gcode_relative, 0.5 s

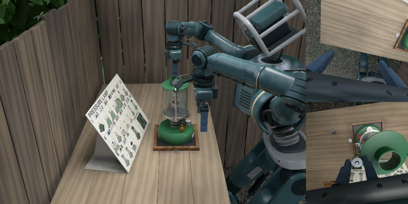R 394 -190 302, 0 0 -100, -11 99 0, 30. L 314 273 332, 0 0 -100, 0 -100 0, 110. Base. Camera 413 1234 881, 5 -89 -45, -100 -4 -4

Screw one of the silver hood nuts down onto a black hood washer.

T1 G91 G1 X-0.4 Y0.4 Z-0.6 A0.2 B-0.1 C-10.5 S20.9
